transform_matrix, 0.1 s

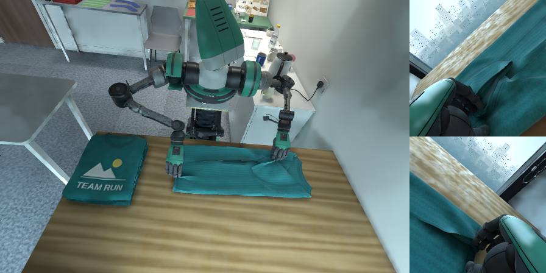R 545 -137 29, 21 0 -98, 98 0 21, 27, tips 15 26 124, 21 68 125, 4 68 125, -12 68 121, -28 70 110. L 408 363 36, 16 -2 -99, -98 12 -16, 27, tips 15 -26 124, 21 -68 125, 4 -68 125, -13 -69 122, -28 -70 110. Base. Camera 989 -81 829, -64 6 -76, -2 99 10
right matrix: -0.001 0.977 0.214 0.545 1.000 0.002 -0.005 -0.137 -0.005 0.214 -0.977 0.029; gripper: 0.027; thumb: 0.015 0.026 0.124; index: 0.021 0.068 0.125; middle: 0.004 0.068 0.125; ring: -0.012 0.068 0.121; little: -0.028 0.070 0.110
left matrix: -0.119 -0.981 0.156 0.408 -0.993 0.117 -0.019 0.363 0.001 -0.157 -0.988 0.036; gripper: 0.027; thumb: 0.015 -0.026 0.124; index: 0.021 -0.068 0.125; middle: 0.004 -0.068 0.125; ring: -0.013 -0.069 0.122; little: -0.028 -0.070 0.110
base: 0.000 0.000 0.000

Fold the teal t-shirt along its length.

right matrix: -0.001 0.978 0.207 0.539 1.000 0.003 -0.008 -0.137 -0.008 0.207 -0.978 0.031; gripper: 0.028; index: 0.021 0.069 0.125; ring: -0.012 0.069 0.121
left matrix: -0.101 -0.984 0.144 0.405 -0.995 0.101 -0.012 0.363 -0.002 -0.145 -0.989 0.038; gripper: 0.028; thumb: 0.015 -0.025 0.124; index: 0.021 -0.069 0.125; middle: 0.004 -0.069 0.125; little: -0.028 -0.071 0.110
